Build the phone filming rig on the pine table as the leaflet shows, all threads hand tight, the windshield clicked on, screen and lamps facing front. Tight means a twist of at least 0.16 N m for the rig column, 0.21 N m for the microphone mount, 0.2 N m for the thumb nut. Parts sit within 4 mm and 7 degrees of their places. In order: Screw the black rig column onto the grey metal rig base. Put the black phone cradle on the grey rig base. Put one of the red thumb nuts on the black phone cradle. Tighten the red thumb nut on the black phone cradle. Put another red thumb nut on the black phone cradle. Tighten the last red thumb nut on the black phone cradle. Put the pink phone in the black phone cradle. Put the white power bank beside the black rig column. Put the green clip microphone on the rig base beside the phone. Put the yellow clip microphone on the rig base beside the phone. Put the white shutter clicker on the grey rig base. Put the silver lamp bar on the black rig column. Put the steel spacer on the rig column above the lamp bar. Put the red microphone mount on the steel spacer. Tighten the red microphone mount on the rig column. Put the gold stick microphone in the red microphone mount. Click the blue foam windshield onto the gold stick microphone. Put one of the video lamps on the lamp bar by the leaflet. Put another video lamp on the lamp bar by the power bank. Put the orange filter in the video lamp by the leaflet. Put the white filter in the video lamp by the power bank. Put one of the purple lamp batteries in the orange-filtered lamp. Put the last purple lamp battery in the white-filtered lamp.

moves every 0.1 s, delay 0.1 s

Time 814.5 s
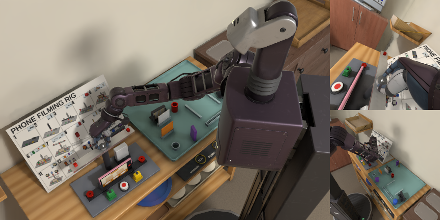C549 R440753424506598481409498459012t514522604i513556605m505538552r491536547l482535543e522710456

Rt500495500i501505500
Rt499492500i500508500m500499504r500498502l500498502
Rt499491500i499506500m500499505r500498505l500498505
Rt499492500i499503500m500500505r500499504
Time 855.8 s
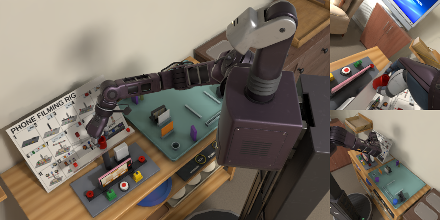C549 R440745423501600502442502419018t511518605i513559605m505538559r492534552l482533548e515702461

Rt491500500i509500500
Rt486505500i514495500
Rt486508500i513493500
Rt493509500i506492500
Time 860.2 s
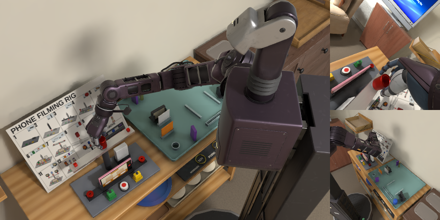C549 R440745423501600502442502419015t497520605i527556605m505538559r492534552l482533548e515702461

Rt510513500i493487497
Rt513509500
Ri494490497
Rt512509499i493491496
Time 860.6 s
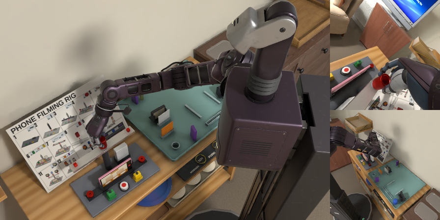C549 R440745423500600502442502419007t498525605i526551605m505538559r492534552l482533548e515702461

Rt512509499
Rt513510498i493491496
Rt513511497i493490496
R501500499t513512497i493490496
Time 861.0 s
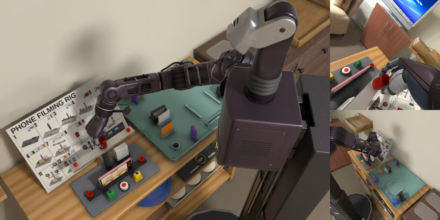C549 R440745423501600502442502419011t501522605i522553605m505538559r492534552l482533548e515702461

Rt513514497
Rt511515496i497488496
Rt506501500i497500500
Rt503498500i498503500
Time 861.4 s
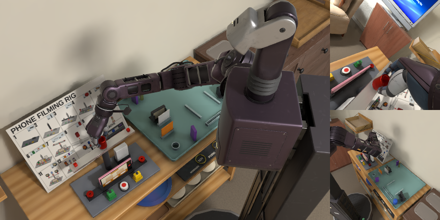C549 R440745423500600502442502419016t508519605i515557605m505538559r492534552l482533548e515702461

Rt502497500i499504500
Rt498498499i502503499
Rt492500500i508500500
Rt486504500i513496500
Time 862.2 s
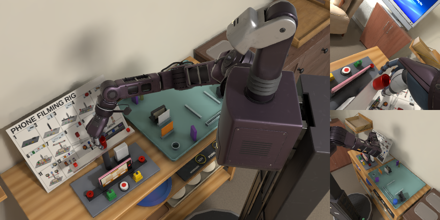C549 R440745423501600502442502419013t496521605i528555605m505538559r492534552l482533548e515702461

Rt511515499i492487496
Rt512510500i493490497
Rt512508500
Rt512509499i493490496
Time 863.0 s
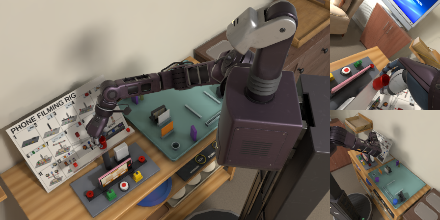C549 R440745423501600502442502419012t502521605i521554606m505538559r492534552l482533548e515702461

Ri496488496
Rt509515496
Rt503500500i497502500
Rt502497500i499504500
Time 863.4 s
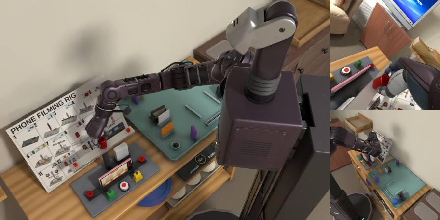C549 R440746423501600502442502419016t510519605i514557605m505538559r492534552l482533548e515702461

Rt500497500i500504500
Rt494498500i505502500
Rt488502500i511498500
Rt485506500i514494500
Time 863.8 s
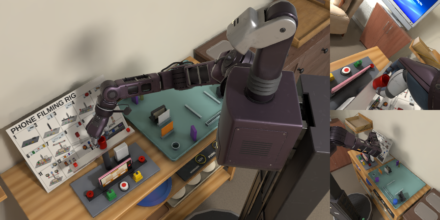C549 R440745423501600502442502419021t510516605i514561605m505538559r492534552l482533548e515702461

Rt489509500i511492500
Rt497510499i504491499
Rt506512500i496489498
Rt511514499i492487496
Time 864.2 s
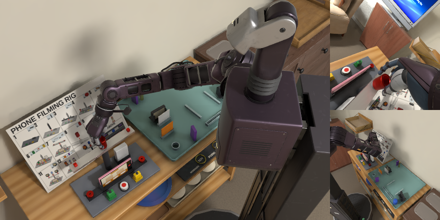C549 R440745423501600502442502419011t495522605i528553605m505538559r492534552l482533548e515702461

Rt512509500i493490497
hold
Rt512509499i494490496
Rt512510498i493490496
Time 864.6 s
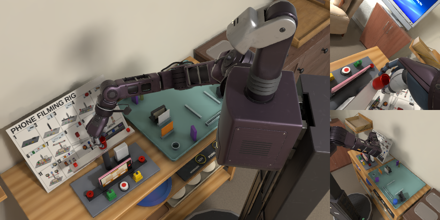C549 R440745423501600502442502419008t499524605i526551605m505538559r492534552l482533548e515702461

Rt513510498i493490496
Rt513511497i493490496
Rt513513497i494490496
Rt512514496i494489496
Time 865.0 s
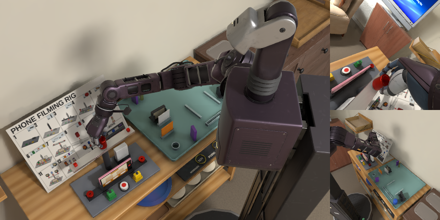C549 R440745423501600502442502419013t503521605i521554606m505538559r492534552l482533548e515702461

Rt511515496
Rt505501499i496501499
Rt502498500i498503500
Rt501497500i500504500
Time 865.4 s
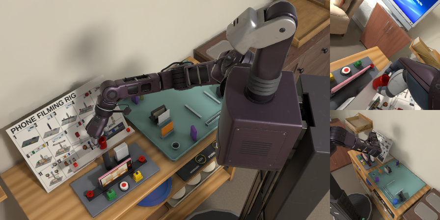C549 R440746423501600502442502419016t511519605i513557605m505538559r492534552l482533548e515702461

Rt497498500i503503500
Rt491500500i509500500
Rt486505500i514495500
Rt486508500i513492500
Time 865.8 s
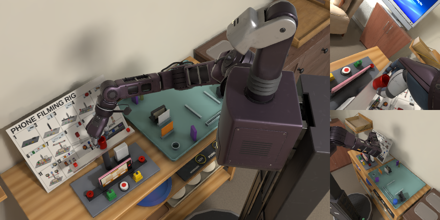C549 R440745423501600502442502419021t508516605i516561605m505538559r492534552l482533548e515702461

Rt493509499i506492499
Rt502511499i498490498
Rt509513499i493487497
Rt511513499i493488497
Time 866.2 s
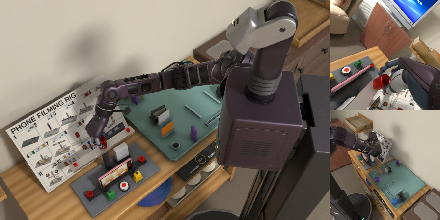C549 R440745423501600502442502419008t496524604i527552605m505538559r492534552l482533548e515702461

Rt512509500i494490497
Ri494491497
Rt512509499i493491496
Rt513510498i493491496
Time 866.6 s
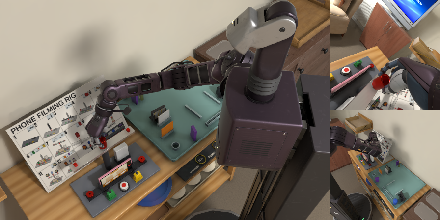C549 R440745423501600502442502419008t499524605i525551606m505538559r492534552l482533548e515702461

Rt514511497i493490495
Rt514512497i494490496
Ri494489496
Rt512514496
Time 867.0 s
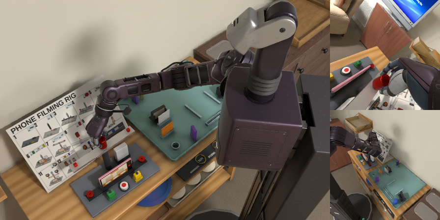C549 R440745423501600502442502419014t504520605i519555605m505538559r492534552l482533548e515702461

hold
Rt504499500i498502500
Rt501496500i499505500
Rt499497500i501504500
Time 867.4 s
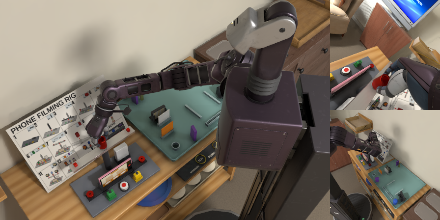C549 R440746423501600502442502419016t511518605i513557605m505538559r492534552l482533548e515702461

R501500499t493499500i507501500
Rt487503500i512497500
Rt485507500i514493500
Rt490509499i509492499
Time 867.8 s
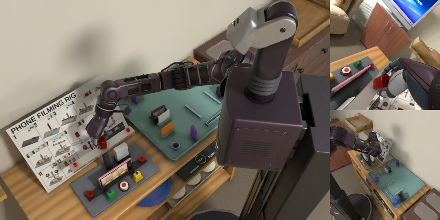C549 R440746423501600502442502419020t505516605i520560606m505538559r492534552l482533548e515702461

Rt499510500i502491499
Rt507512500i495488498
Rt511514499i492487497
Rt512510500i493490497
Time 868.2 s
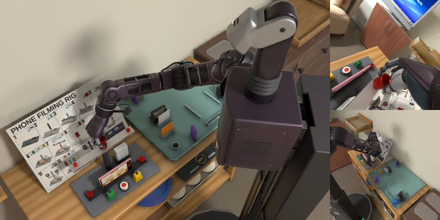C549 R440746424501600502442502419008t496524605i528551605m505538559r492534552l482533548e515702461

Rt512509499
Rt512509499i493490496
Rt512510498
Rt513511497i493490495
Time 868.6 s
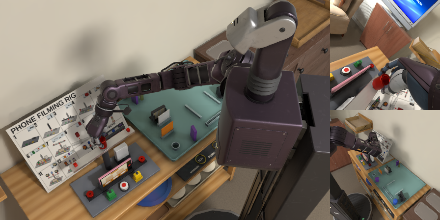C549 R440746423501600502442502419009t500523605i525552606m505538559r492534552l482533548e515702461

Rt513512497i493490495
Rt513513497i493490496
Rt512514496
Rt510515496i497487496
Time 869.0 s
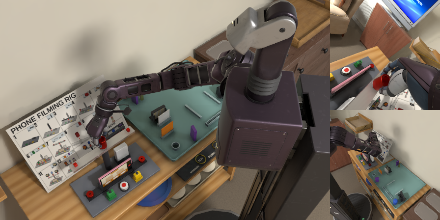C549 R440746423501600502442502419014t505520605i517556605m505538559r492534552l482533548e515702461

Rt504500500i497501500
Rt502497500i498504500
Rt501497500i500504500
Rt496498499i504502499
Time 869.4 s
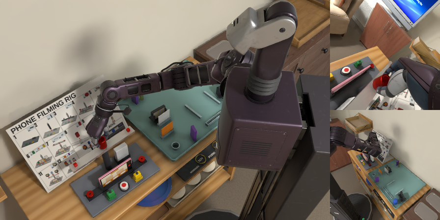C549 R440746423501600502442502419018t511518605i513559606m505538559r492534552l482533548e515702461

Rt490501500i510499500
Rt485506500i514495500
Rt487508500i512493500
Rt495509499i505491499
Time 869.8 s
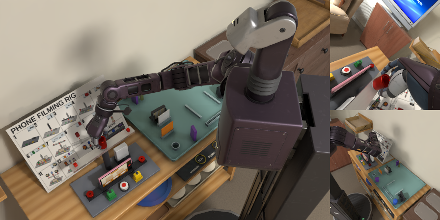C549 R440746423501600502442502419019t502517605i522559606m505538559r492534552l482533548e515702461

Rt504512499i497489498
Rt511514499i493487497
Rt512509500i493490497
Rt512508500
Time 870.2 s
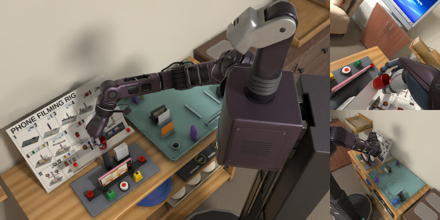C549 R440746424500600502442502419006t497526604i527551605m505538559r492534552l482533548e515702461

hold
Rt512510499i494490496
Rt513510498i493491496
Rt513511497i492490496
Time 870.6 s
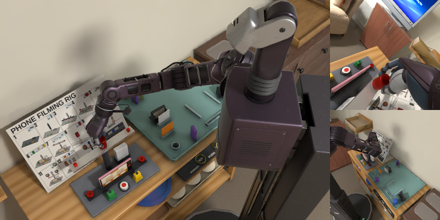C549 R440746423501600502442502419009t500523605i524552605m505538559r492534552l482533548e515702461

Rt513512497i493490496
Rt513513497i495489496
Rt511515496i496488496
Rt505501499i496501499
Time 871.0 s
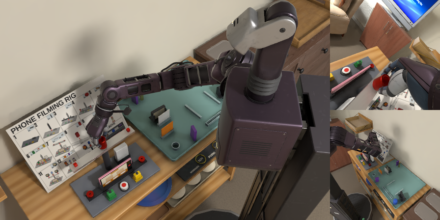C549 R440746423501600502442502419015t507519605i516556606m505538559r492534552l482533548e515702461

Rt503498499i498503499
Rt502497500i500504500
Rt498497500i502503500
Rt492500500i508500500
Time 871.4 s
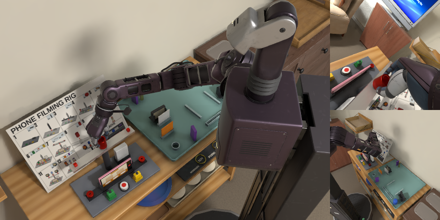C549 R440746423501600502442502419019t511517604i512560605m505538559r492534552l482533548e515702461

Rt486504500i513496500
Rt486508500i514492500
Rt492509500i508492500
Rt501510500i500490499
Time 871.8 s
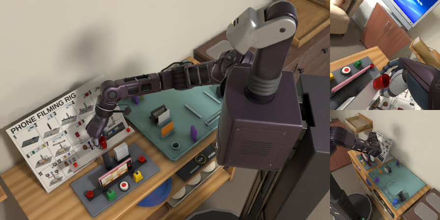C549 R440746423501600502442502419016t498519605i525557605m505538559r492534552l482533548e515702461

Rt509513499i494488497
Rt511514499i492487496
Rt512509500i493490497
hold
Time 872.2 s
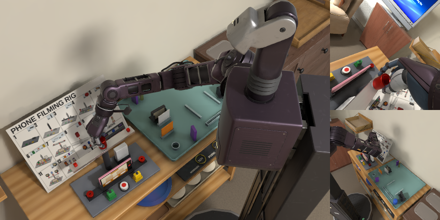C549 R440746424501600502442502419006t498525605i527551605m505538559r492534552l482533548e515702461

Rt512509499i493490496
Rt512510498i493490496
Rt513511497i493490495
Rt513512497i494490496
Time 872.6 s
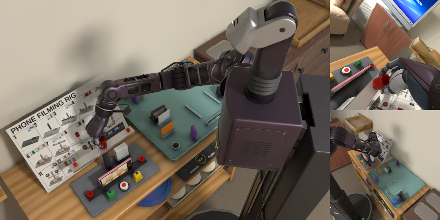C549 R440746423501600502442502419011t501522605i523553606m505538559r492534552l482533548e515702461

Rt512513496i494489496
Rt511514496
Rt510515496
Rt504500500i498502500
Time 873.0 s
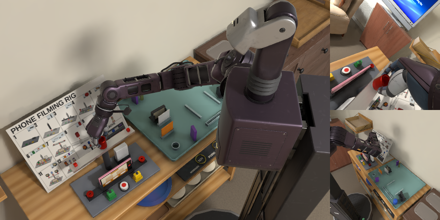C549 R440746423501600502442502419016t508519605i515556606m505538559r492534552l482533548e515702461

Rt502497500i499504500
Rt500497500i500504500
Rt494498500i505502500
Rt488502500i511498500
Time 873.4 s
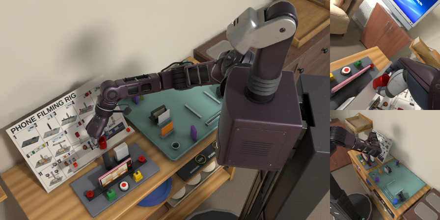C549 R440746423501600502442502419020t512517605i513560606m505538559r492534552l482533548e515702461

Rt485506500i514494500
Rt489509499i510492499
Rt497510500i503491499
Rt506512500i496489498
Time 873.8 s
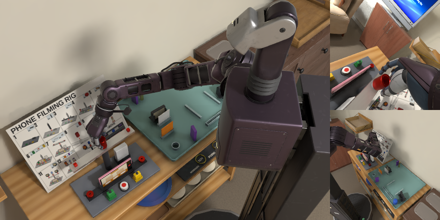C549 R440746423501600502442502419014t496520605i527556606m505538559r492534552l482533548e515702461

Rt511514499i493487497
Rt512510500i493490497
Rt512509499
hold
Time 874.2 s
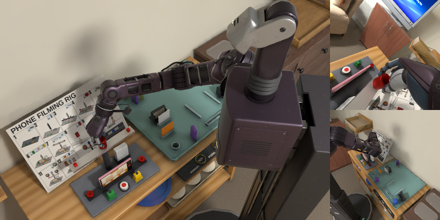C549 R440746424500600502442502419007t498525605i526551606m505538559r492534552l482533548e515702461

Rt512510498i494490496
Rt513510498i493490496
Rt513511497i492490495
Rt513512497i493490496
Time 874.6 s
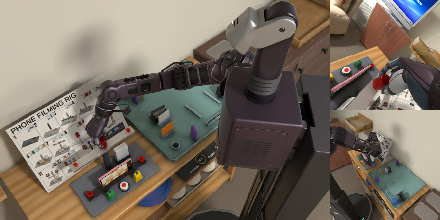C549 R440746423501600502442502419011t501522605i522553606m505538559r492534552l482533548e515702461

Rt512514496
Ri497488496
Rt504501500i497501500
Rt503498500i498504500
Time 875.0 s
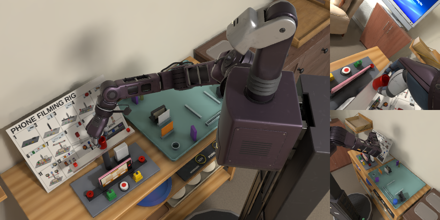C549 R440746423501600502442502419016t509519605i514556605m505538559r492534552l482533548e515702461

Rt502496500i500504500
Rt498498500i504502500
Rt490500500i509499500
Rt485505500i513495500
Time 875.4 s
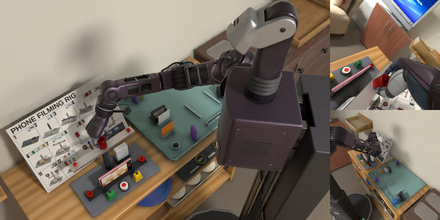C549 R440746423501600502442502419021t511516605i513561606m505538559r492534552l482533548e515702461

Rt486508499i512493499
Rt494509499i507492499
Rt503511500i499490499
Rt509513499i493488497
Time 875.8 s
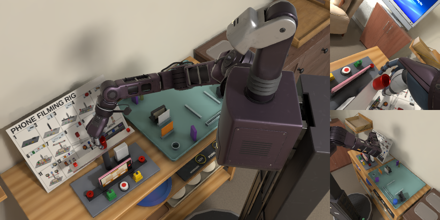C549 R440746423501600502442502419011t495522604i528554605m505538559r492534552l482533548e515702461

Rt511513499i493488496
Rt512509500i494490497
Rt512508500i494491497
Rt513509499i493491496
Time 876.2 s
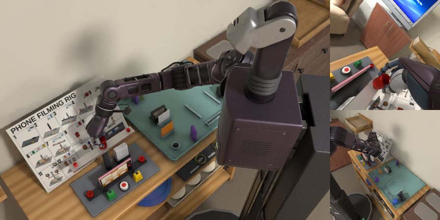C549 R440746424501600502442502419006t498525604i526551605m505538559r492534552l482533548e515702461

Rt513509498i493491496
Rt514510497i493490495
Ri493490496
Rt514513497i494489496
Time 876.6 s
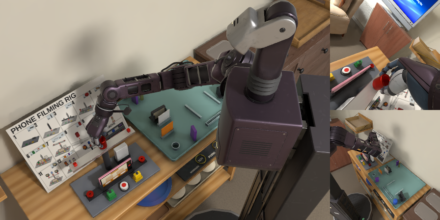C549 R440746423501600502442502419011t501522604i521553605m505538559r492534552l482533548e515702461

Ri495489497
hold
Rt507510498i499492498
Rt505501499i499500499
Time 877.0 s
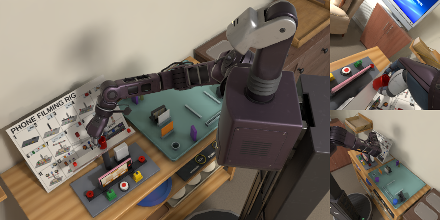C549 R440746423501600502442502419015t507520605i514556606m505538559r492534552l482533548e515702461

Rt505496500i499505500
Rt504496500
hold
hold
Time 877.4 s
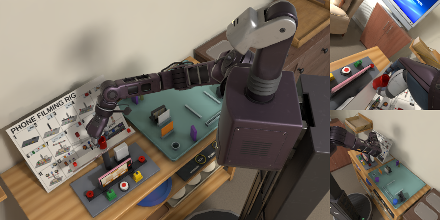C549 R440746423501600502442502419020t511517604i513560606m505538559r492534552l482533548e515702461

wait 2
Rt501501500i500501500m500499502r500500501
Rm500499503r500499503l500500501
Rm500499503
Rr500500502l500500501
R500499500499500501500m500500501l501500501
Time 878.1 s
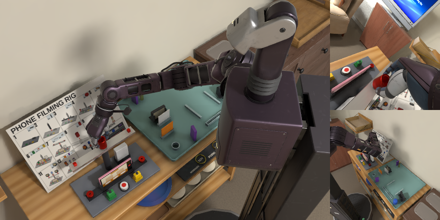C549 R440746423501600502442502419021t512516604i513562606m505537561r492533555l482533548e515702461

R500498501
hold
Rl500500501
hold
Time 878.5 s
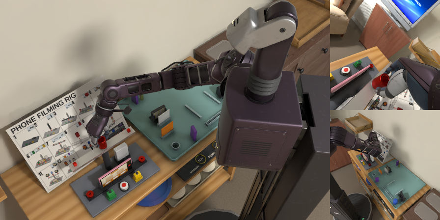C549 R440745424500600501442501419021t512516604i513562606m505537562r492534555l482533550e515702462

hold
Rt500505500i500494500
hold
Rt500505500i500494500
Rt501505499i501492498
R500500499t502520494i503478492m500500498r500500498l500500498
Rt504532487i506467485m500500497
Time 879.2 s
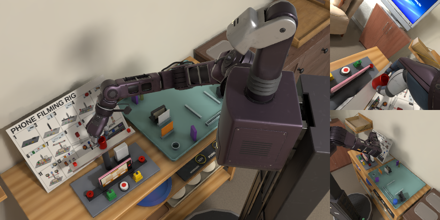C549 R440745424500600501442501419015t512520604i513558606m505537562r492534555l482533550e515702462

R501500499500503500500t505536483i507465481r500500497l501500498
R501499499499507500500t505536483i507464481m500500497l501500498
R500499499500510500500t505536483r500500498
R500499499500511500500m500500497r500500498l500500498
